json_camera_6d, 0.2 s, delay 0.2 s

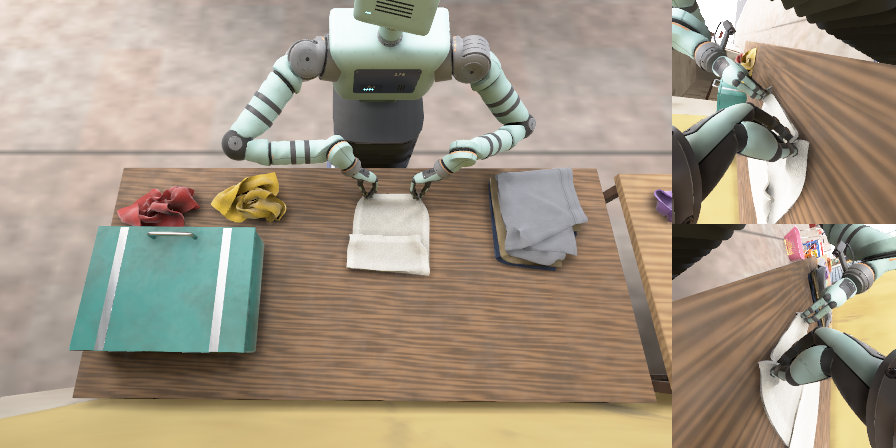R 100 -100 1206, 0 70 72, 100 3 -3, 0, tips 15 36 104, 14 49 104, 3 43 107. L 274 -96 1200, -1 70 71, 100 4 -3, 0, tips 12 -33 105, 18 -47 105, 2 -44 107. Base. Camera 1135, -1 -33 -94
{"right": {"position": [0.100, -0.100, 1.206], "rotation": [0.040, -0.717, 0.696, 0.999, 0.029, -0.028], "gripper": 0.000, "thumb": [0.015, 0.036, 0.104], "index": [0.014, 0.049, 0.104], "middle": [0.003, 0.043, 0.107]}, "left": {"position": [0.274, -0.096, 1.200], "rotation": [0.055, -0.712, 0.700, 0.998, 0.044, -0.033], "gripper": 0.000, "thumb": [0.012, -0.033, 0.105], "index": [0.018, -0.047, 0.105], "middle": [0.002, -0.044, 0.107]}, "base": [0.000, 0.000, 0.000]}

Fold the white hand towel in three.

{"right": {"position": [0.099, -0.101, 1.169], "rotation": [0.058, -0.730, 0.681, 0.998, 0.042, -0.040], "gripper": 0.000, "thumb": [0.017, 0.068, 0.085], "index": [0.017, 0.031, 0.096], "middle": [0.004, 0.028, 0.097]}, "left": {"position": [0.273, -0.096, 1.163], "rotation": [0.054, -0.729, 0.682, 0.998, 0.032, -0.046], "gripper": 0.000, "thumb": [0.017, -0.069, 0.083], "index": [0.016, -0.026, 0.094], "middle": [0.005, -0.028, 0.098]}, "base": [0.000, 0.000, 0.000]}
